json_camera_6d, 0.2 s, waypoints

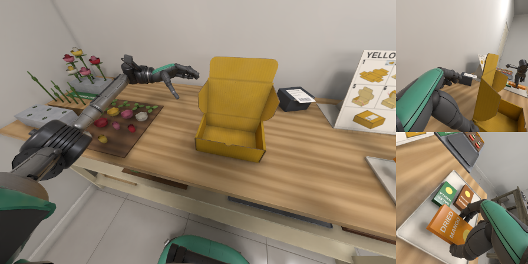R 625 124 356, 0 78 62, 97 16 -21, 53, tips 15 11 124, 23 79 125, 6 79 125, -10 40 62, -21 39 56. L -44 -182 515, 76 64 3, -64 76 -10, 96, tips 15 12 123, 21 -106 124, 4 -106 126, -13 -107 122, -27 -102 104. Base. Camera 1274, -4 -69 -72
{"right": {"position": [0.625, 0.124, 0.356], "rotation": [0.258, -0.601, 0.756, 0.966, 0.157, -0.205], "gripper": 0.053, "thumb": [0.015, 0.011, 0.124], "index": [0.023, 0.079, 0.125], "middle": [0.006, 0.079, 0.125], "ring": [-0.010, 0.040, 0.062], "little": [-0.021, 0.039, 0.056]}, "left": {"position": [-0.044, -0.182, 0.515], "rotation": [0.089, -0.054, -0.995, -0.639, 0.763, -0.099], "gripper": 0.096, "thumb": [0.015, 0.012, 0.123], "index": [0.021, -0.106, 0.124], "middle": [0.004, -0.106, 0.126], "ring": [-0.013, -0.107, 0.122], "little": [-0.027, -0.102, 0.104]}, "base": [0.000, 0.000, 0.000]}

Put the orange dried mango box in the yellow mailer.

{"right": {"position": [0.586, 0.100, 0.342], "rotation": [0.148, -0.614, 0.776, 0.989, 0.076, -0.129], "gripper": 0.038, "thumb": [0.016, 0.024, 0.123], "index": [0.023, 0.072, 0.124], "middle": [0.006, 0.070, 0.123], "ring": [-0.010, 0.040, 0.059], "little": [-0.021, 0.039, 0.054]}, "left": {"position": [-0.045, -0.182, 0.515], "rotation": [0.089, -0.054, -0.995, -0.639, 0.763, -0.098], "gripper": 0.096, "thumb": [0.015, 0.013, 0.123], "index": [0.021, -0.106, 0.125], "middle": [0.004, -0.106, 0.126], "ring": [-0.013, -0.107, 0.121], "little": [-0.028, -0.104, 0.102]}, "base": [0.000, 0.000, 0.000]}
